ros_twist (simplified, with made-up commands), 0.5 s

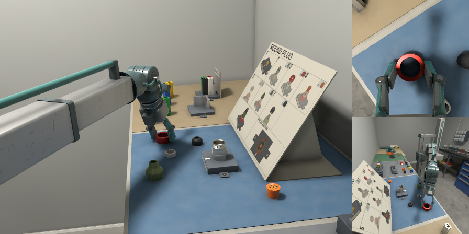R 922 -501 902, 34 -19 -92, -49 -87 0, 51. Camera -78 -467 1348, 93 -7 -36, -10 -99 -6

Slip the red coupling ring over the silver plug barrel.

twist: {linear: {x: -0.116, y: -0.085, z: 0.119}, angular: {x: 0.00, y: 0.00, z: -0.16}}
gripper: {position: 0.045}
